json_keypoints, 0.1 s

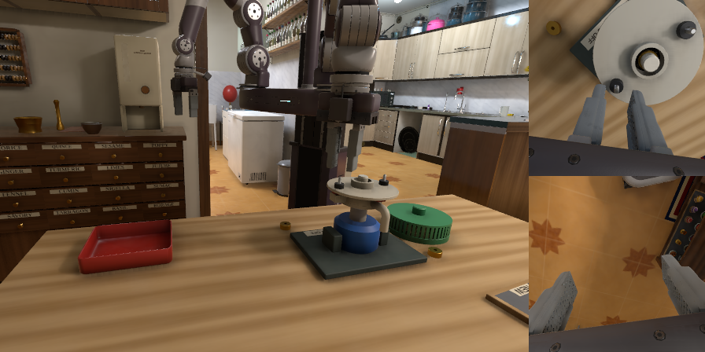R 321 -260 226, 0 0 -100, 0 100 0, 94. L 405 444 187, 0 0 -100, -19 98 0, 27. Base. Camera 873 717 305, -68 -68 -27, -72 70 3
{"right": {"points": [321.2, -260.3, 346.1, 320.8, -317.3, 226.1, 320.8, -203.3, 226.1]}, "left": {"points": [405.7, 444.7, 307.4, 400.7, 467.2, 187.3, 409.6, 421.4, 187.4]}, "base": [0.0, 0.0, 0.000]}

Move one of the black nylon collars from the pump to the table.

{"right": {"points": [321.1, -260.1, 346.2, 320.8, -317.0, 226.1, 320.7, -203.0, 226.3]}, "left": {"points": [405.9, 444.5, 300.3, 400.9, 467.0, 180.3, 409.9, 421.2, 180.4]}}
